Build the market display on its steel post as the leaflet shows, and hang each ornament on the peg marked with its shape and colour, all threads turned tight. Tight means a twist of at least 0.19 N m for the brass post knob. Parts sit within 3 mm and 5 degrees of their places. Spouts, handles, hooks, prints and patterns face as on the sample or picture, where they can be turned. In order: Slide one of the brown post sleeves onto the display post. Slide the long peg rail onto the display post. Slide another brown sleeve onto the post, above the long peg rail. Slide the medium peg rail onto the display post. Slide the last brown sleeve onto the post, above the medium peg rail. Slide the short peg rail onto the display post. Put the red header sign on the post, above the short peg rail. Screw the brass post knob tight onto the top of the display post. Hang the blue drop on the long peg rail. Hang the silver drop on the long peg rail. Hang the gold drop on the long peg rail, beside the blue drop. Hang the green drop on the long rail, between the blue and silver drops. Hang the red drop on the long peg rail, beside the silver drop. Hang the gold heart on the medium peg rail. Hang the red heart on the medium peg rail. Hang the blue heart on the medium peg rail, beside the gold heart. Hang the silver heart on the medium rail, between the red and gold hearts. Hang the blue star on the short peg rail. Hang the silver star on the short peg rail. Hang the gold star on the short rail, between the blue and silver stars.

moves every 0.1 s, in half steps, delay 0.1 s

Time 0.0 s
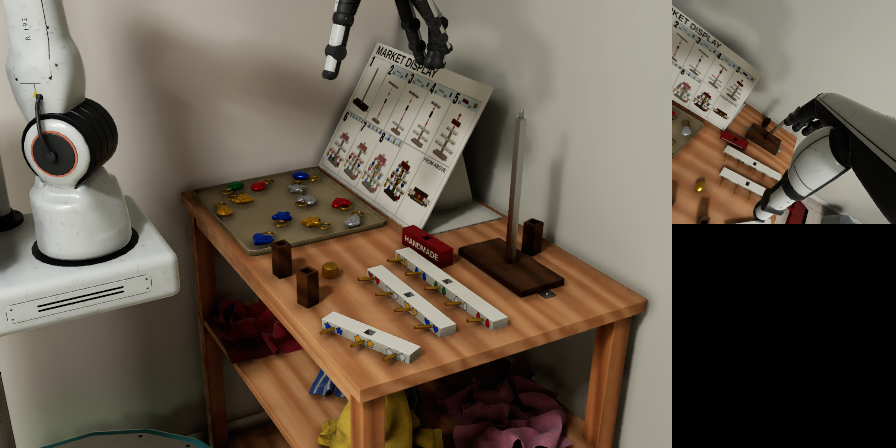C525 R513586577500600500589500545136t521485675i530648677m506649678r482650673l460647646e384526573

hold
R500496500
R500484500e500484500
R498470500e500468500
R498458500e500460500
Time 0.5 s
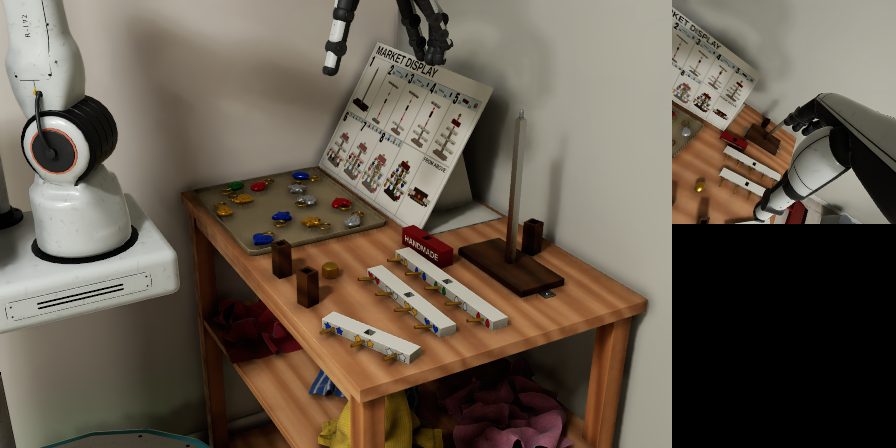C525 R513583577500600500589500545136t521485675i530648677m506649678r482650673l460647646e384523573

R498450500e500460500
R500448500e500460500
R500456500e500460500
R500462500e500460500
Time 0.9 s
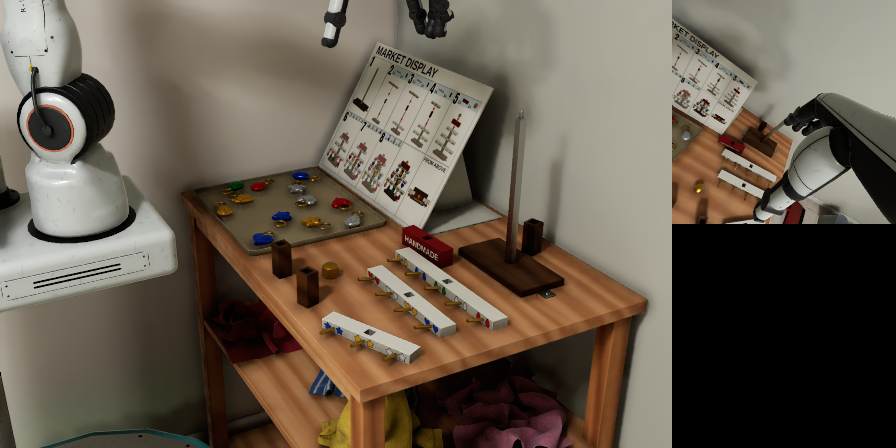C525 R513573578500600500589500545136t521485675i530648677m506649678r482650673l460647646e384516573

R500458498e500458500
R500460498e500458500
R498458500e500458500
R498460500e500460500
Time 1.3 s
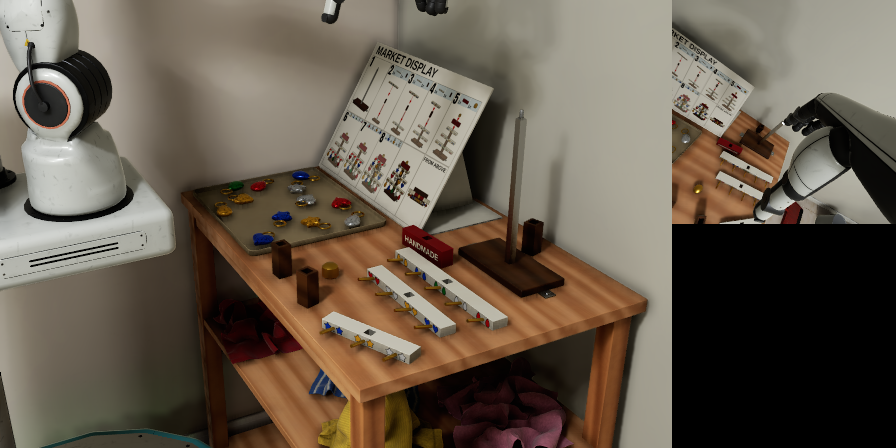C525 R513563577500600500589500545136t521485675i530648677m506649678r482650673l460647646e384505573

R500460500e500460500
R500468500e500460500
R500480500e500468500
hold
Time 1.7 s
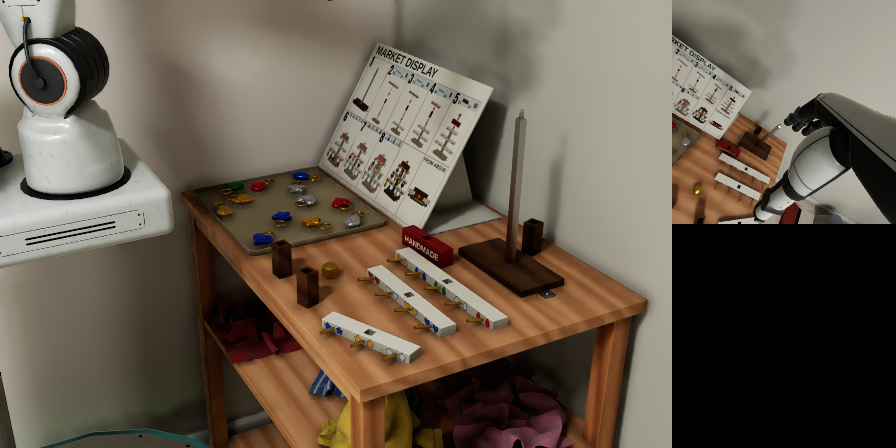C525 R514556577500600500589500545136t521485675i530648677m506649678r482650673l460647646e384496573

R498500500
hold
hold
hold
Rr500499500
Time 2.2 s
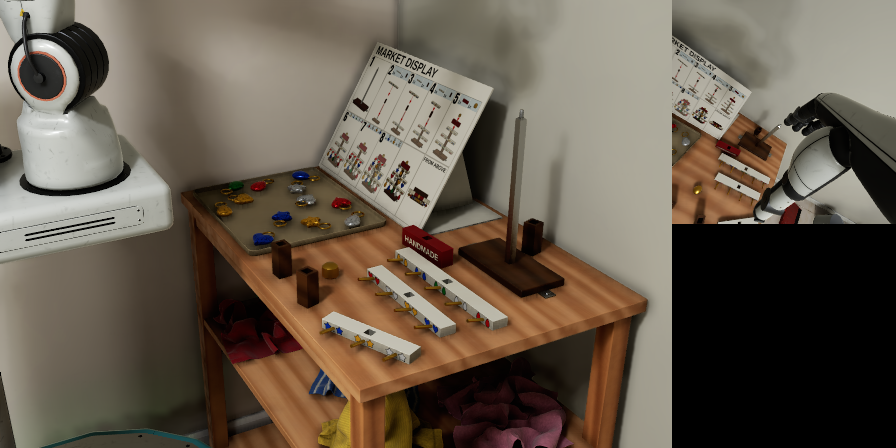C525 R513557577500600500589500545136t521485675i530648677m506649678r482650673l460647646e384496573

Ri502500500m501500500r500474501l501492504
Ri503500500m502500500r501432485l504456508
Ri503500500m503500500r503412443l509416484
Rr503438428l509418444
Rr502476440l507455433
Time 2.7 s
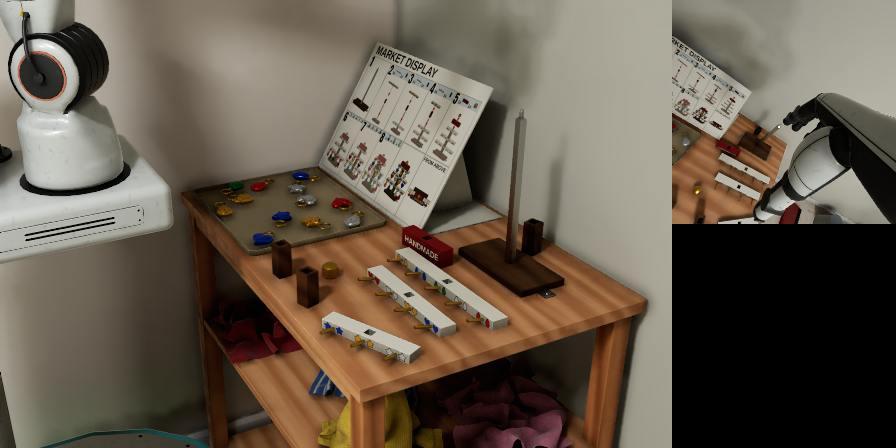C525 R513557577500600500589500545136t521484675i533648677m508649678r484566638l465579645e384496573

Rl502490458
Rr501500492l500502489
R500500500t500502501i500495501m500498500r501500497l500502495
R502508502498500496500t500507501i500489501m500492500
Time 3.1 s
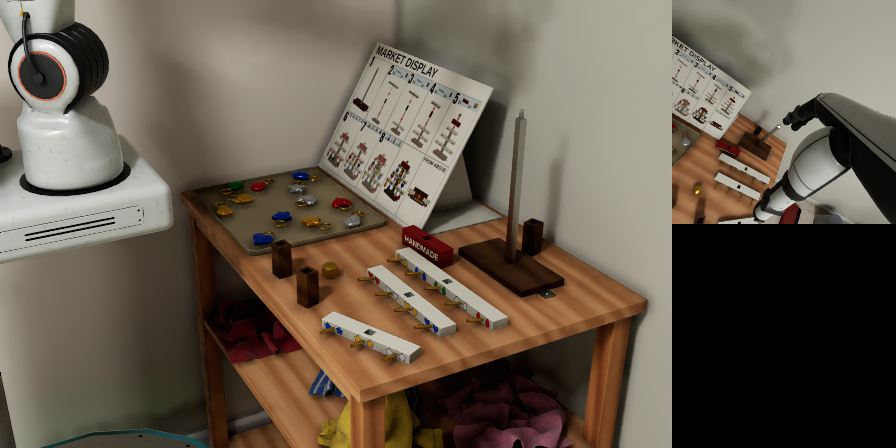C525 R513557577500600500589500545136t521484675i533648677m509649678r485557596l470554589e384496573

R503520506495498490500t500512502i501486501m500488500r500500498
R507544515491498485500t500514501i501489500m500488500
R512566521489498483500i500489500m500488500
R520588526487498483500i500489500m500488500
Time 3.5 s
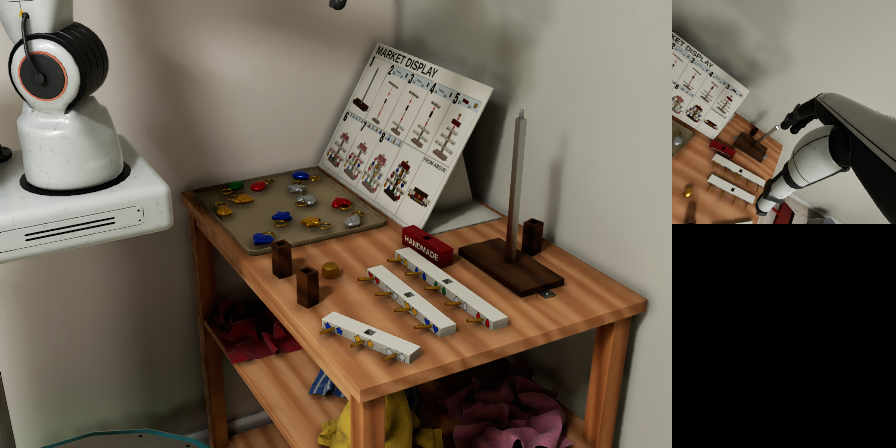C525 R515564579507600495589496546117t521496677i534632678m509636678r486557594l469556585e381497573

R525602530487496485500i500489500m500488500
R531608533487492489500t500501498i500489500m500488500
R537608535485490491500t500507499i500489500m500488500
R543606536485488491500t500511500i500489500m500488500
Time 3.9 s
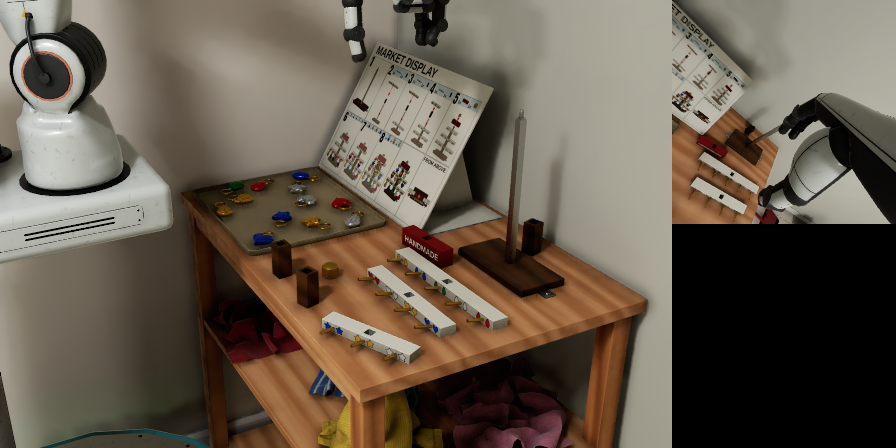C525 R522586585516598486586493550097t522502677i534618678m509621678r486557594l469556585e388496572

R547602536485488491500t500511500i500488500m500488500
R553600537485488491500t500512500i500488500m500488500
R557596537485486491500t500511500i500488500m500488500
R561592535485486491500t500511500i500494500m500495500
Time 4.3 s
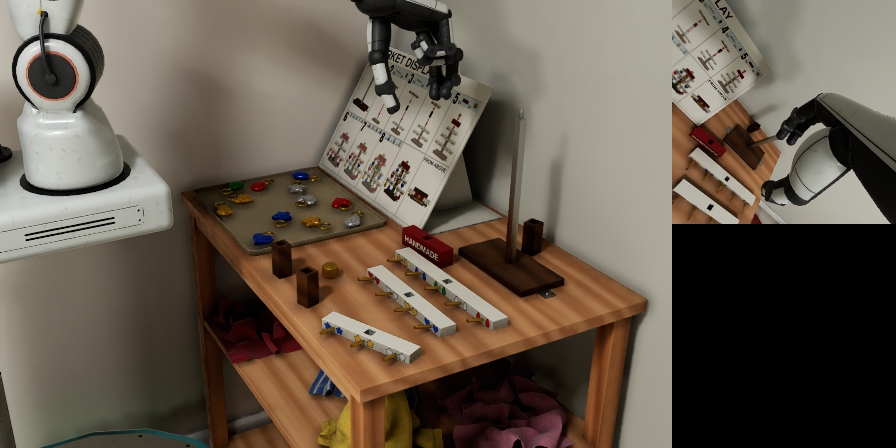C525 R534608592523594475581496559068t522516677i534603678m509606678r486557594l469556585e408497574

R563590536483486490500t500511500i500496500m500495500
R567588540485488489500t500511500m500497500
R569582542485488487500t500511500
R573580542485486485500t500507499i500496499m500495499r500500499l501500499
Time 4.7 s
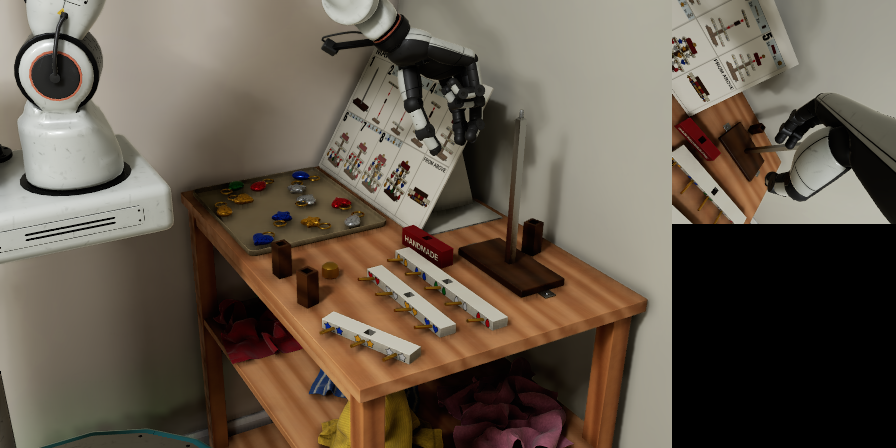C525 R548629599531589467575499566048t522529677i534598678m508599678r486557594l469556585e431505580

R575578543486486481500t500501500i500500499m500499500r499500500l501500500
R577578543484486479500t500502500i500499500m500499500r499500500
R575574537482486476500i500502500m500502500r500500501
R572572532480484474500
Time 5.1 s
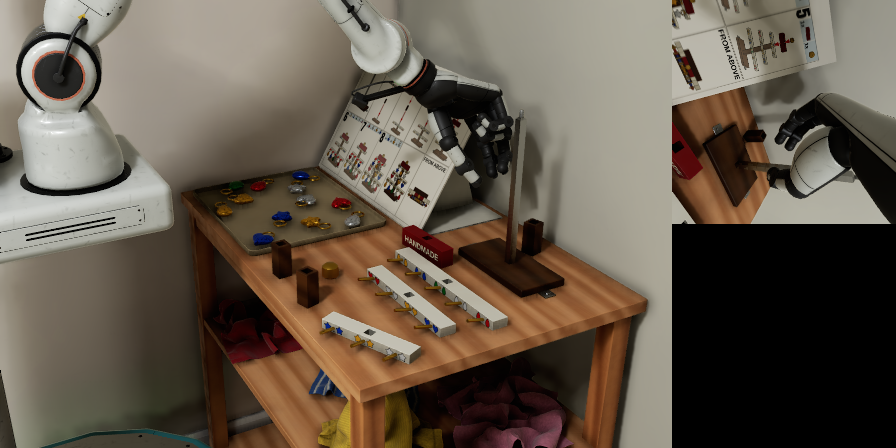C525 R566646606544580459568500574042t522534677i534597678m508597678r485557594l470556585e451519588

R568570530478484470500i500501500
R554556525480486470500
R537544517480488472500
R519526508484492479500
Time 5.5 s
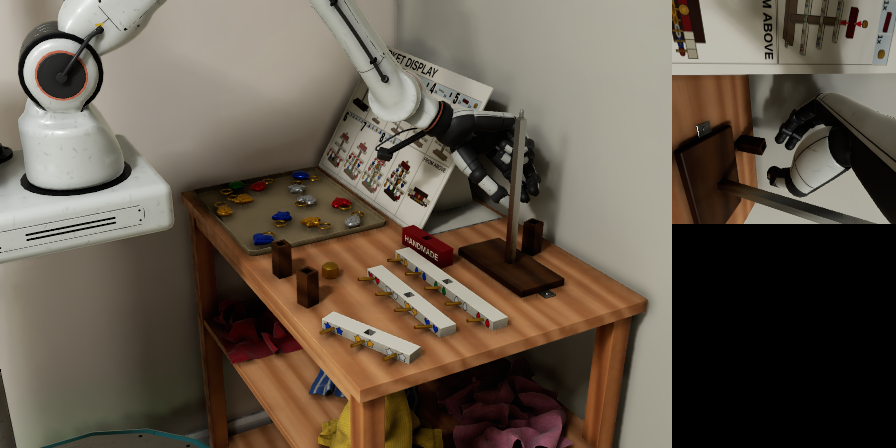C525 R580659612562563453560500580042t522535677i534598678m508598678r486557594l470556585e463535595

R506514503489496485500
R502504500495498490500
R500502500498498496500
R500498500
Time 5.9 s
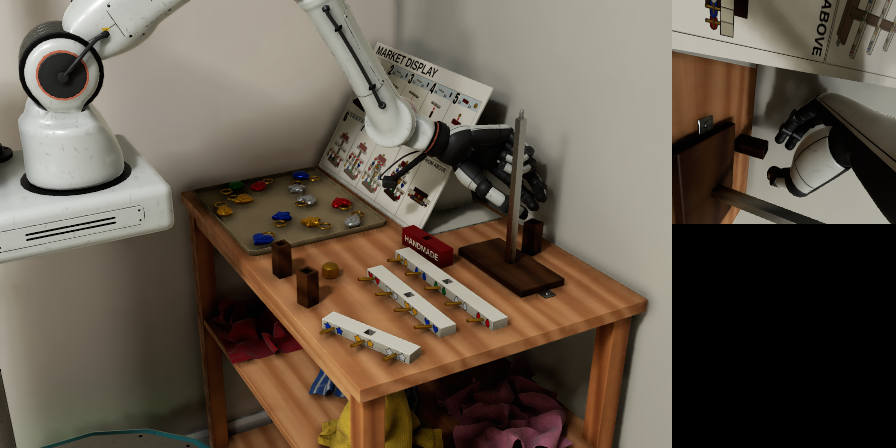C525 R582662612569553451558500581042t522535677i534598678m508598678r486557594l470556585e465538596

hold
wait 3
R498496498
hold
hold
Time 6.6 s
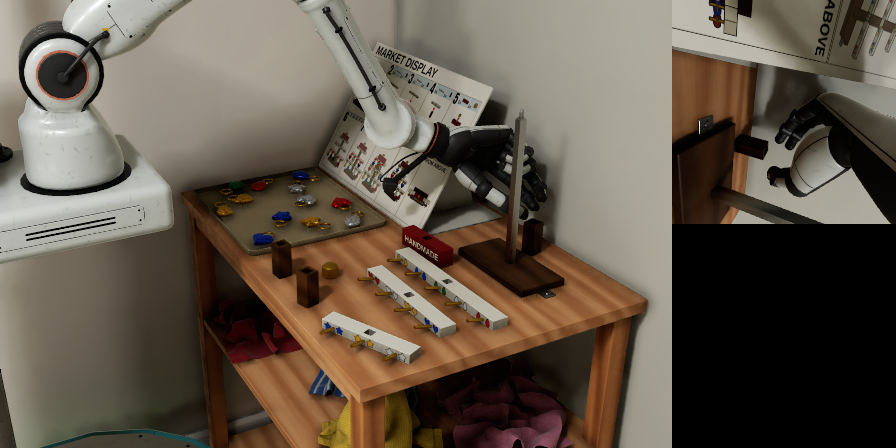C525 R583662612569553451558500582042t522535677i534598678m508598678r486557594l470556585e465538596

hold
R502516500
R506532501
R506540501
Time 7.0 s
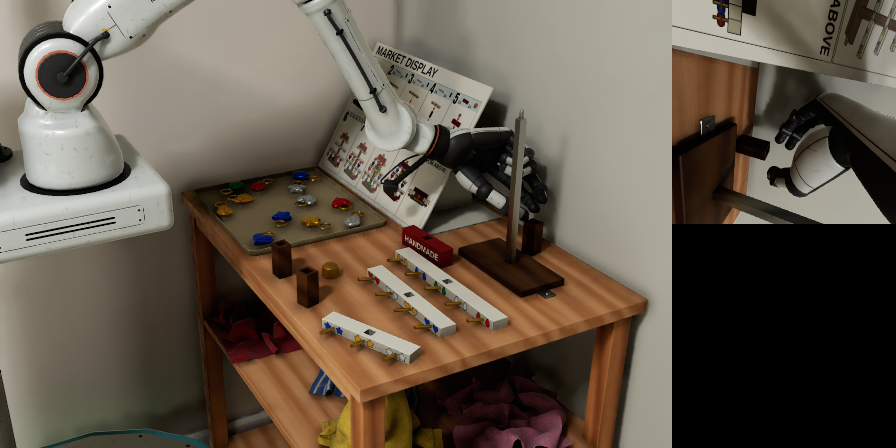C525 R583665612569553451558500582042t522535677i534598678m508598678r486557594l470556585e466541597

R504536498
R502534498
R502528498
R500514500
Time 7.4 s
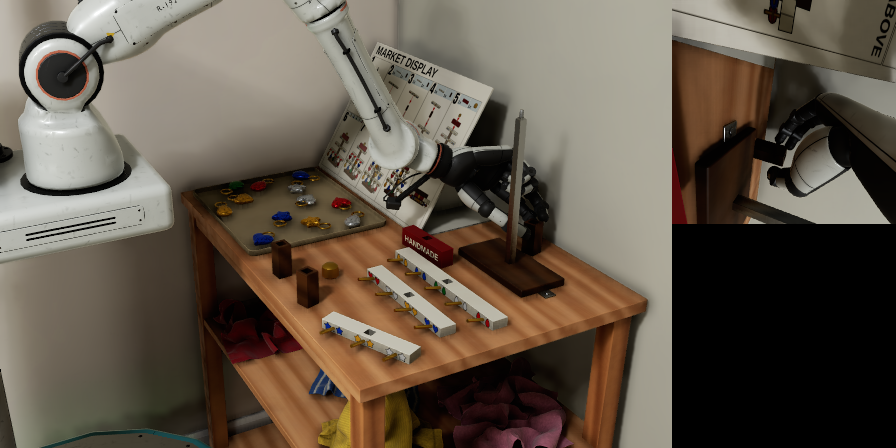C525 R585673612569553451558500582042t522535677i534598678m508598678r486557594l470556585e470548598

R498504500
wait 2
Rt500503500i500498500m500498500
Rt500505500i500495500m500496500
hold
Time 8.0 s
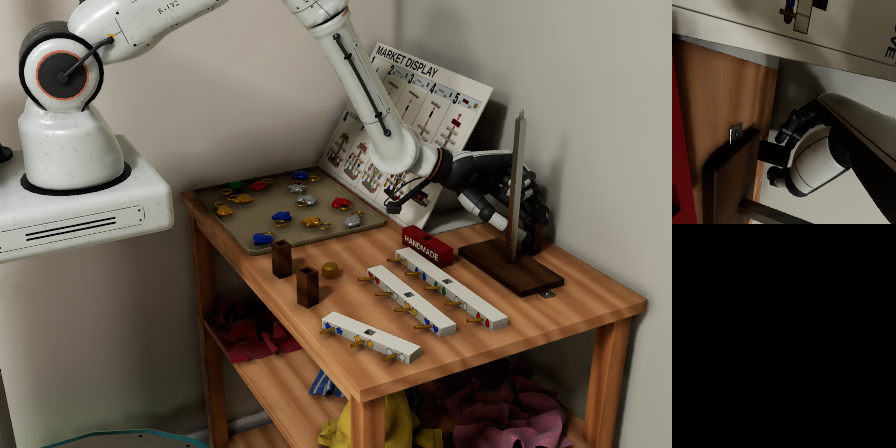C525 R585674612569553451558500582041t522536677i534597678m508598677r486557594l470556585e470548598

Rt499504500i500495500m500496500
Rt499504500i500495500m500496500
Rt500504500i500495500m501496500
Rt500504500i500495500m501496500
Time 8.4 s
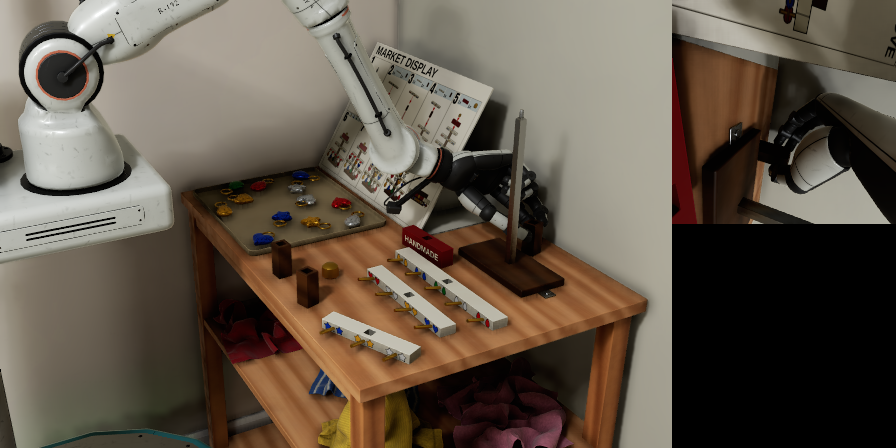C525 R585674612569553451558500582028t521542677i534590678m508592678r486557594l470556585e470548598

Rt500499500i500499500m500496500
Rt500499500m500496501
Ri500501500m500496501
Rm500495500
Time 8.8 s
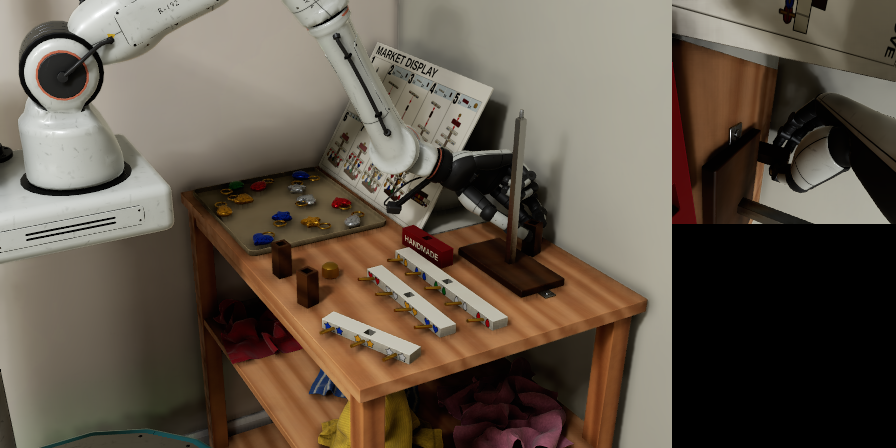C525 R585674612569553451558500582026t521541677i534589678m509588678r486557594l470556585e470548598

Rm500494500
Rt501507498i499497499m500497498r500500499l500500499
Rt501514497i499494499m500496498r500500496l500500496
Rt501519495i499492497m499495496l501500496
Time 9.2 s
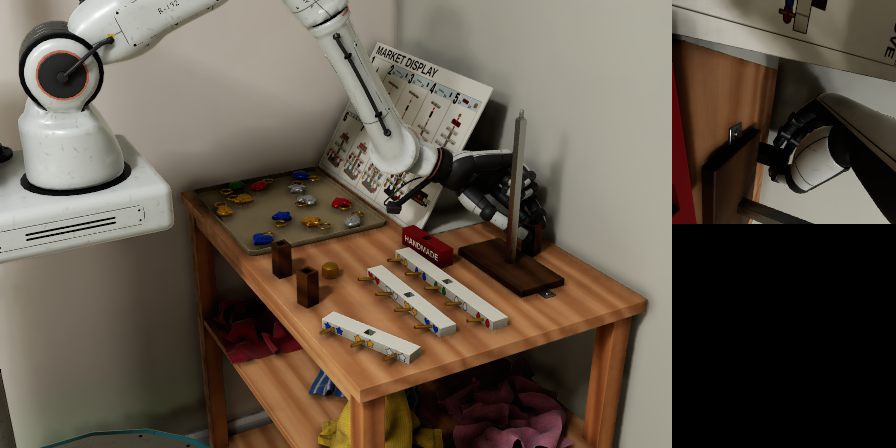C525 R585674612569553451558500582024t521542677i534588678m509585678r486557594l470556585e470548598

Rt501516496i499493498m499493497r500500496l501501496
Rm499492497r500500496l501501496
Rr500500496
Ri499493498r500501496l500501497
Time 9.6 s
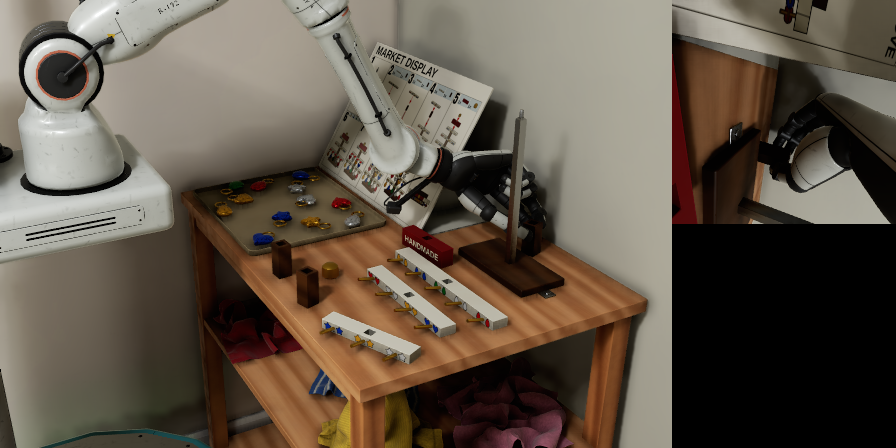C525 R585674612569553451558500582022t521543676i533588678m509585678r486557589l470557580e470548598

R498496498t502516496r500501496l500501497
R498482498502502500500
R498464498504506498500r499501496l500501497
R498442498508510497500
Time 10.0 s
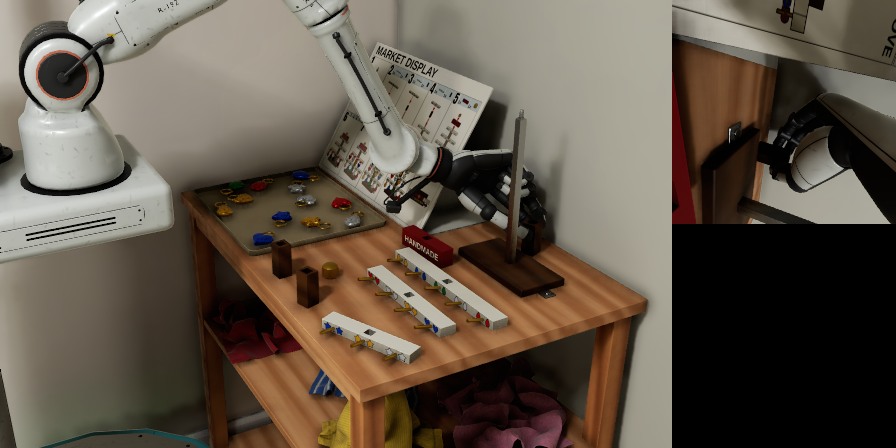C525 R585671612569553451559499581022t521543677i533587678m509585678r486558584l470558576e469545597

R496426498510516497500r499501497l500501497
R496408496514522495500
R495396494519526494500t501515496r500502498
R493388491519528494500
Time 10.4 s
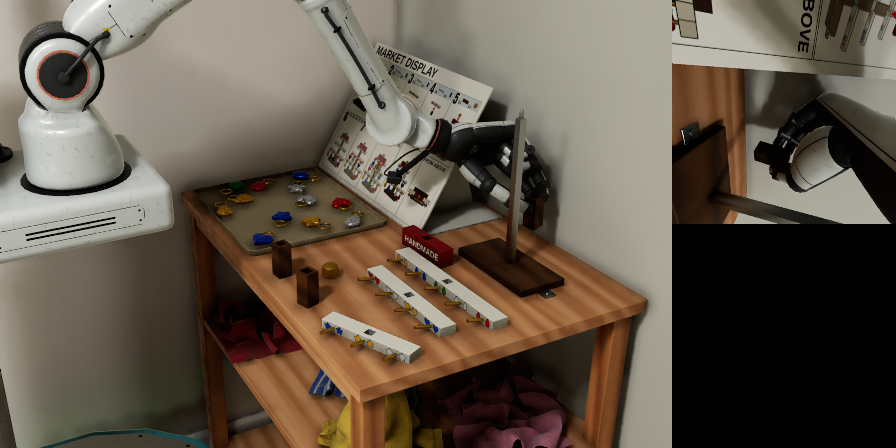C525 R584654611564556448568489572022t521543677i533587678m509585678r486559580l469559573e461534597

R493384489518528496500
R491386485514528497500
R489384485512526497500
R487380485510524499500
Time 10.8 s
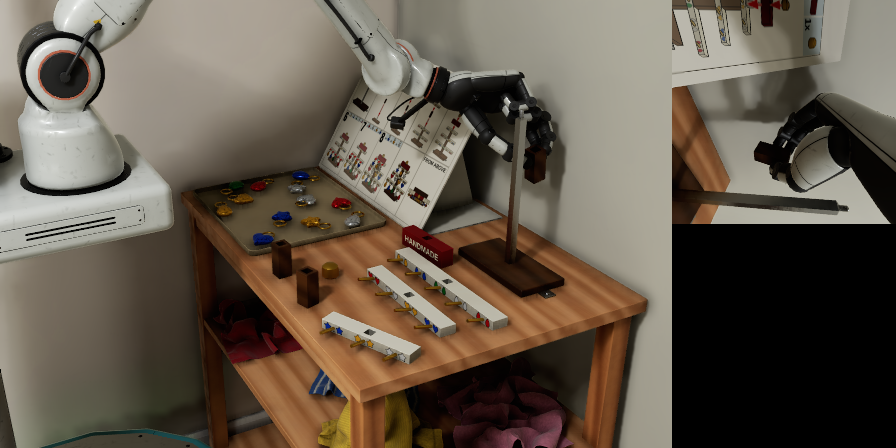C525 R582630608555561443581478555022t521543677i533587678m509585678r486560580l469559572e450520595

R484384481506520503500
R482384476502516504500
R480386472495510508500
R474400470483502511500
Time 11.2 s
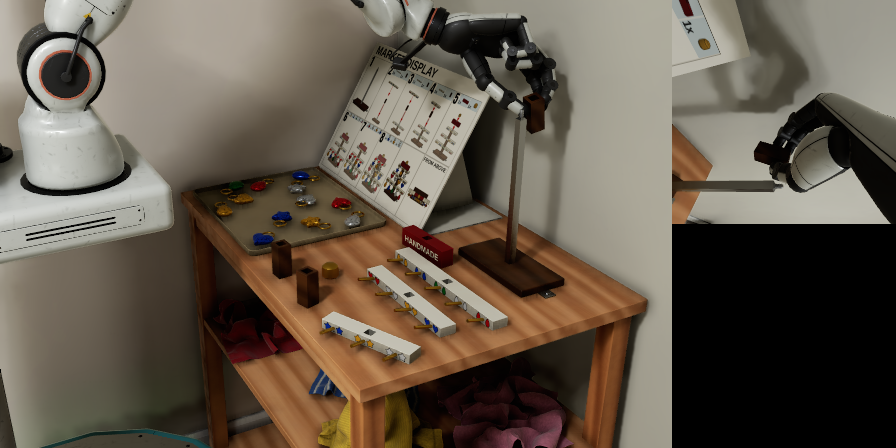C525 R578605604547564439587477543022t521543677i533587678m509585678r486560580l469559572e438510591

R471422467473494514500
R474464472469488513500
R482502478473488512500
R489526485481492508500
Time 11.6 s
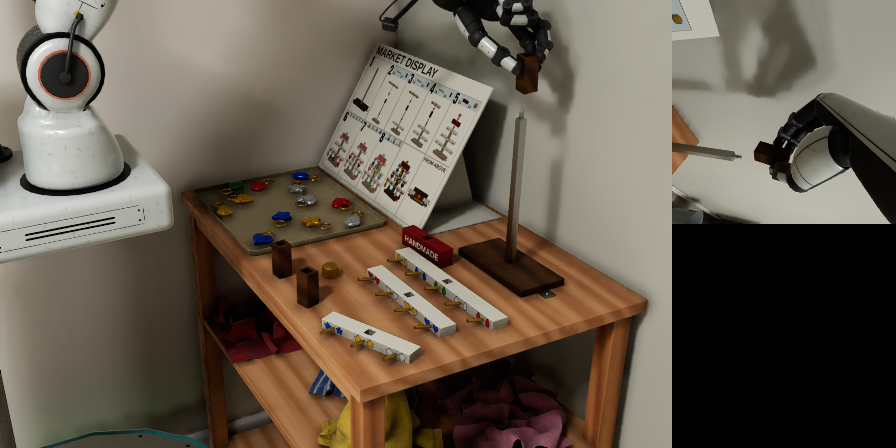C525 R573592597545556431586494551022t521543677i533587678m509585678r486560580l469559572e431506588

R495526492490496503500
R496516496496498502500
hold
hold
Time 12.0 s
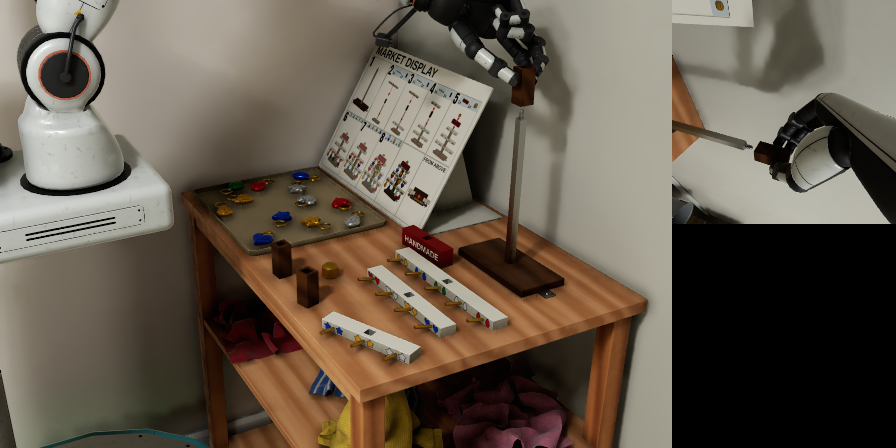C525 R572597596546553428584500554022t521543677i533587678m509585678r486560580l469559572e433507588

hold
R498502500500498502500
R500506502500496502500
R500508502500494502500
R498510500500494502500
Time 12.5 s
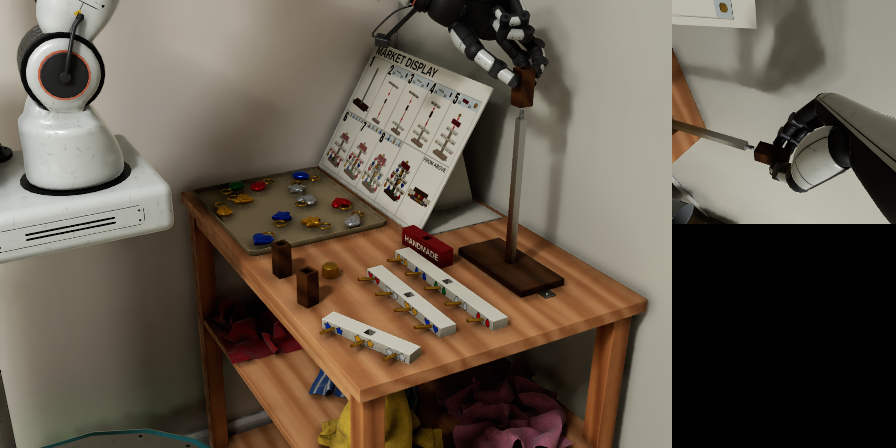C525 R572598596546553429583501555022t521543677i533587678m509585678r486560580l469559572e433507588

R498514500
R498518500
R498520500
R498518498
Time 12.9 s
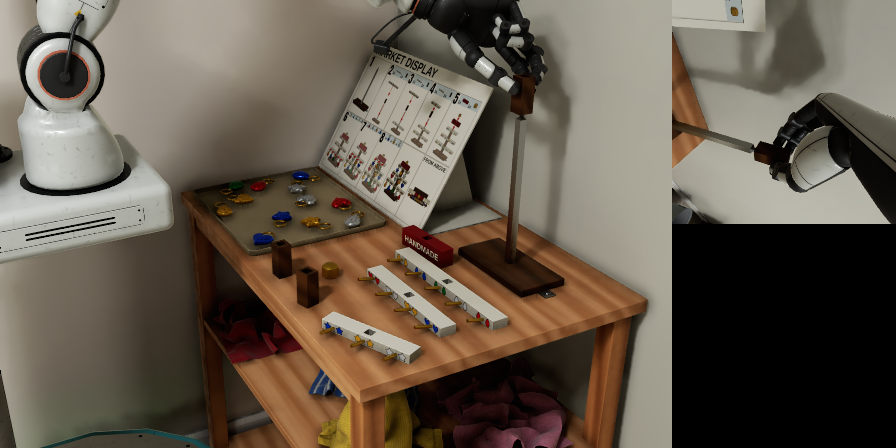C525 R572602596548553430582502557022t521543677i533587678m509585678r486560580l469559572e434508588

R498522498
R498532500
R498548500
R498562500
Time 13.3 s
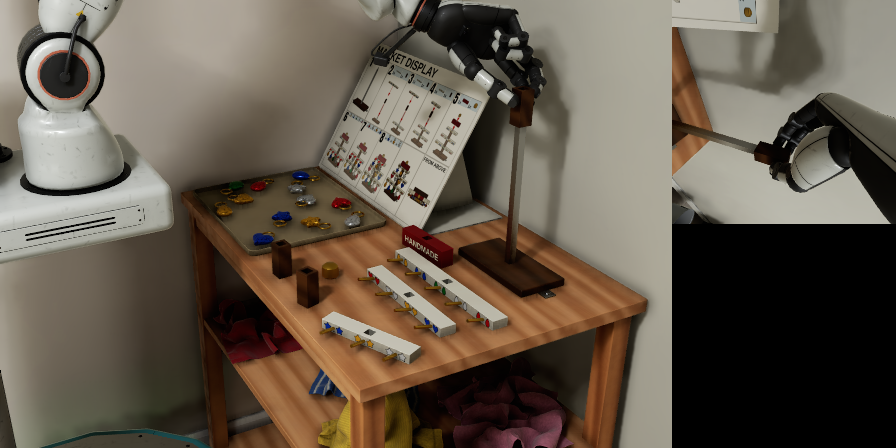C525 R572608597548554430582502557022t521543677i533587678m509585678r486560580l469559572e438510590

R498570498
R498570498
R498570498
R498570500
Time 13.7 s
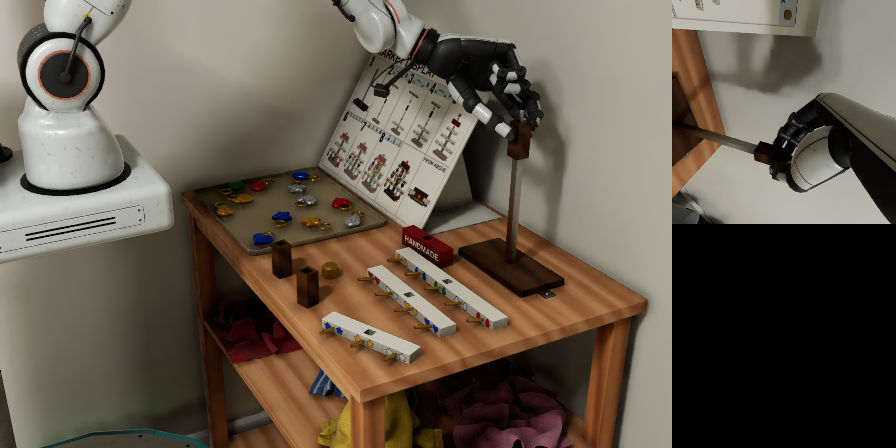C525 R572624596547553430582502557022t521543677i533587678m509585678r486560580l469559572e445516593

R498570500
R498568500
R498570498
R498570500
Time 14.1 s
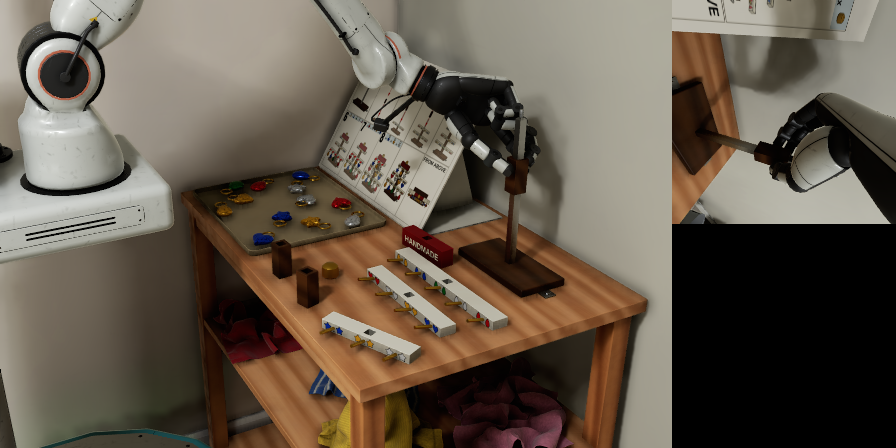C525 R572638596547553430582502557022t521543677i533587678m509585678r486560580l469559572e451522595

R498570500
R498572500
R500570498
R498568498
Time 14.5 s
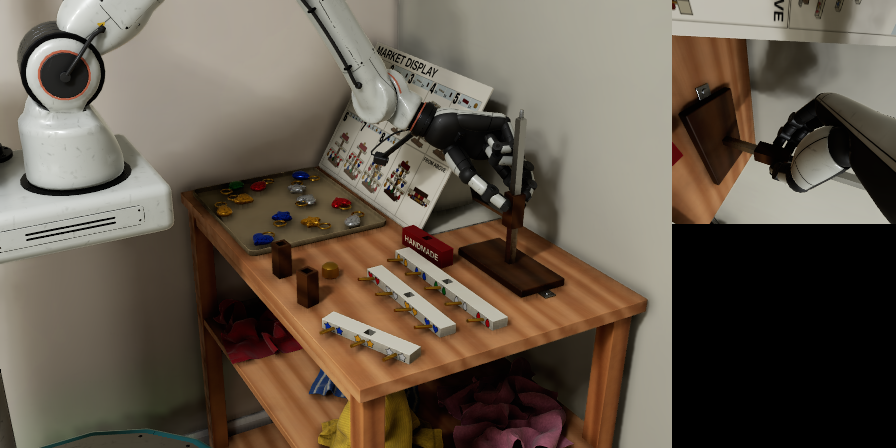C525 R572656596547553430582502557022t521543677i533587678m509585678r486560580l469559572e461534599

R498556500
R498544500
R498530500
R498518498
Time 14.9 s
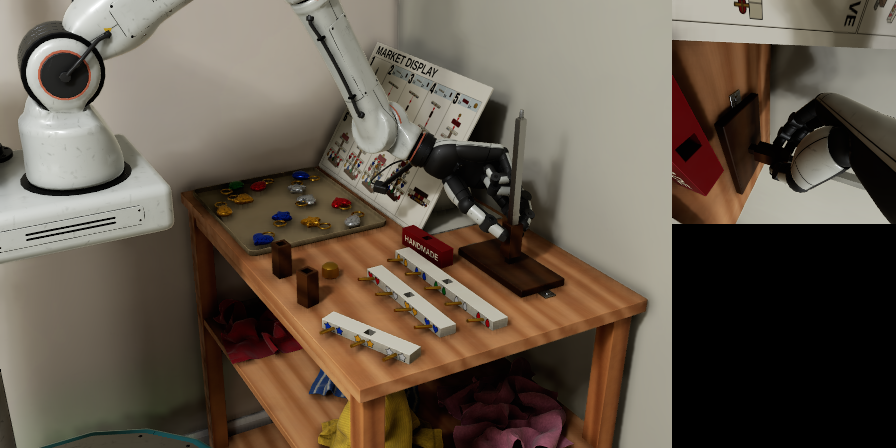C525 R572668596548553430582502557022t521543677i533587678m509585678r486560580l469559572e465541600

R498506500
hold
R498498500t500515496r500501499
hold
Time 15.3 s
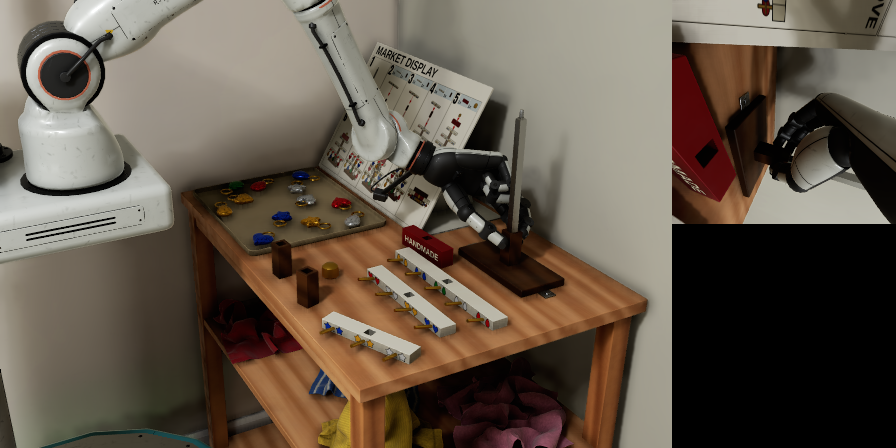C525 R572670597548553430582502557022t521543677i533587678m509585678r486560580l469559572e466542601

Rt500512497i499495499m500494498
Rt500504499i500498499m500498499r499500500
Rt500499500i500501500m500501500r500499500
Rt500499500i500501500m500501500
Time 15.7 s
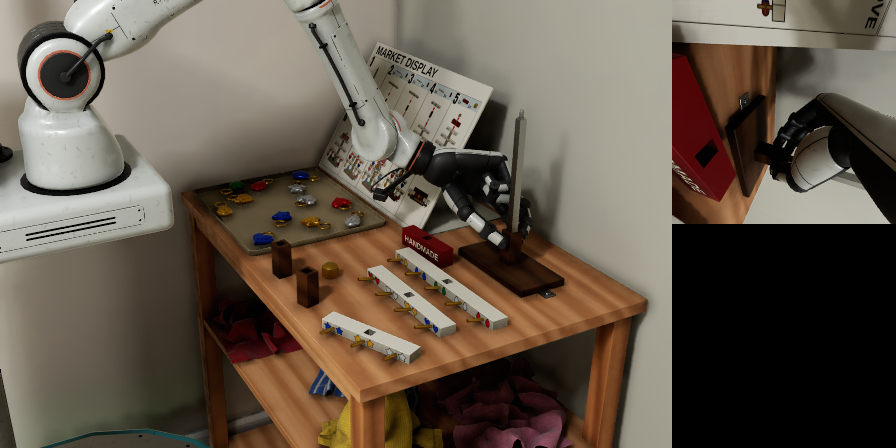C525 R572670597548553430582502557023t520543677i533588678m509586678r486560579l469559572e466542600

R498496500500498500500t501498500i500502500m500502500
R492488505504496498500t501498500i500503500m500502500
R485478511510492497500t500495500i500506500m500507500r500500502l500499502
R476466518519486494500t500493500i500508501m500511500r500499505
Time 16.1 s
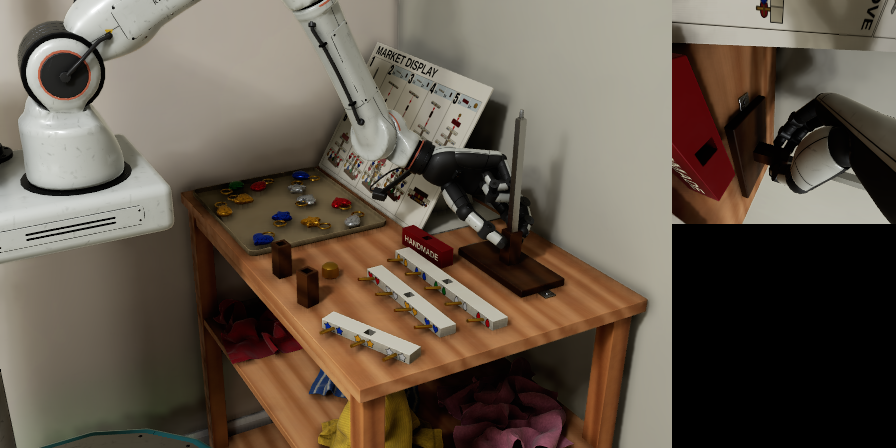C525 R571669598550555433581500559028t521540677i533591678m509588678r486560580l469559572e464539600

R470456522527480492500t500495500l501497507
R466450519537476493500i500504500r500498509l501499505
R463446515545476496500l501499503
R463450509548476502500r499500505l501498504
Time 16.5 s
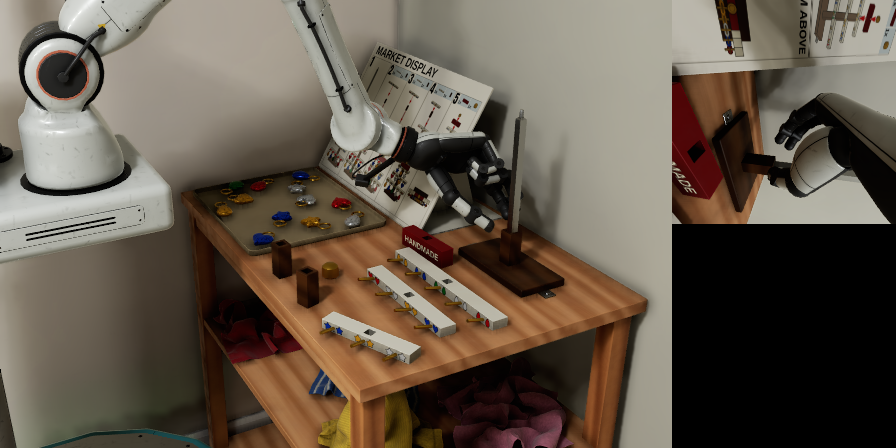C525 R566661603561562451571484568042t521535677i533598678m509599678r486558586l469556578e460530594

R466456501547478508500r500500503l501498504
R467462491549480514500r500500503
R467466483548482520500l500500502
R472474472542486528500r500500502l500501502
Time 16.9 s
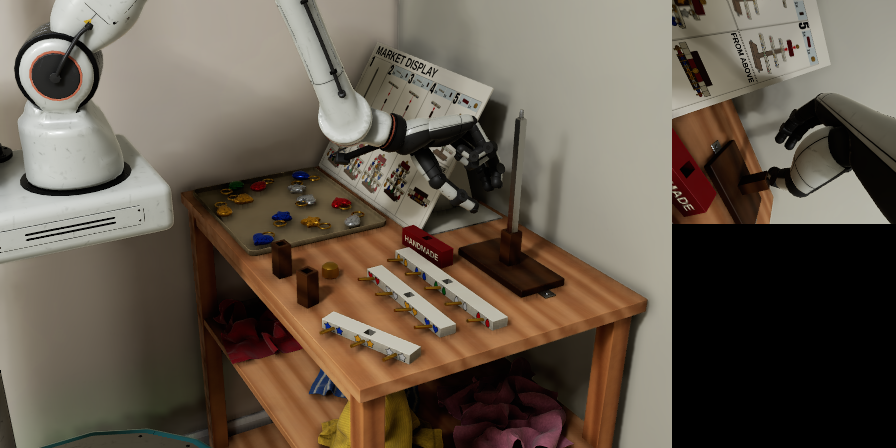C525 R558651606562578491561460569043t521534677i533598678m509599678r486557592l470555583e453519578

R475482464535488533500
R478490452529492537500
R479500440523498540500
R482512428512504543500
